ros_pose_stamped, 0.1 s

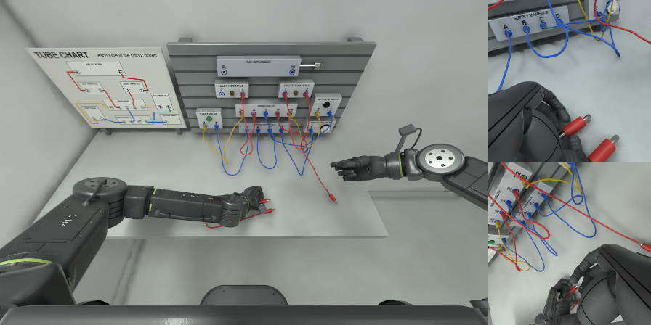R 431 -240 218, -1 99 -11, 58 -8 -81, 14, tips 14 21 91, 14 58 92, 5 37 62, -8 34 56, -18 33 50. L 429 -70 -1, -2 -53 -85, -100 5 0, 10, tips 14 -23 90, 15 -56 91, 5 -37 62, -8 -34 55, -18 -33 50. Base. Head 0 52. Camera 128 -2 613, 62 0 -78, 0 -100 0
right_pose: {position: {x: 0.4313, y: -0.2396, z: 0.2182}, orientation: {x: -0.708, y: -0.228, z: -0.200, w: 0.637}}
right_gripper: {position: 0.0141}
right_thumb: {thumb_x: 0.0141, thumb_y: 0.0207, thumb_z: 0.0907}
right_index: {index_x: 0.0142, index_y: 0.0579, index_z: 0.0915}
right_middle: {middle_x: 0.0053, middle_y: 0.0369, middle_z: 0.0621}
right_ring: {ring_x: -0.0084, ring_y: 0.0340, ring_z: 0.0557}
right_little: {little_x: -0.0176, little_y: 0.0333, little_z: 0.0499}
left_pose: {position: {x: 0.4295, y: -0.0699, z: -0.0010}, orientation: {x: 0.664, y: -0.695, z: 0.191, w: 0.197}}
left_gripper: {position: 0.0101}
left_thumb: {thumb_x: 0.0144, thumb_y: -0.0234, thumb_z: 0.0901}
left_index: {index_x: 0.0146, index_y: -0.0556, index_z: 0.0913}
left_middle: {middle_x: 0.0052, middle_y: -0.0365, middle_z: 0.0621}
left_ring: {ring_x: -0.0084, ring_y: -0.0336, ring_z: 0.0555}
left_little: {little_x: -0.0181, little_y: -0.0327, little_z: 0.0501}
base: {forward: 0.0000, left: 0.0000, turn_left: 0.000}
head: {pan: -0.001, tilt: 0.900}

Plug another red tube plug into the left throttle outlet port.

right_pose: {position: {x: 0.4313, y: -0.2395, z: 0.2182}, orientation: {x: -0.708, y: -0.229, z: -0.200, w: 0.637}}
right_gripper: {position: 0.0147}
right_thumb: {thumb_x: 0.0141, thumb_y: 0.0200, thumb_z: 0.0913}
right_index: {index_x: 0.0141, index_y: 0.0578, index_z: 0.0915}
right_middle: {middle_x: 0.0053, middle_y: 0.0369, middle_z: 0.0622}
right_ring: {ring_x: -0.0085, ring_y: 0.0343, ring_z: 0.0553}
right_little: {little_x: -0.0174, little_y: 0.0333, little_z: 0.0500}
left_pose: {position: {x: 0.4295, y: -0.0696, z: -0.0009}, orientation: {x: 0.664, y: -0.695, z: 0.191, w: 0.197}}
left_gripper: {position: 0.0103}
left_thumb: {thumb_x: 0.0142, thumb_y: -0.0232, thumb_z: 0.0908}
left_index: {index_x: 0.0146, index_y: -0.0558, index_z: 0.0912}
left_middle: {middle_x: 0.0052, middle_y: -0.0366, middle_z: 0.0622}
left_ring: {ring_x: -0.0084, ring_y: -0.0336, ring_z: 0.0546}
left_little: {little_x: -0.0179, little_y: -0.0327, little_z: 0.0502}
base: {forward: 0.0000, left: -0.0001, turn_left: 0.000}
head: {pan: -0.002, tilt: 0.897}
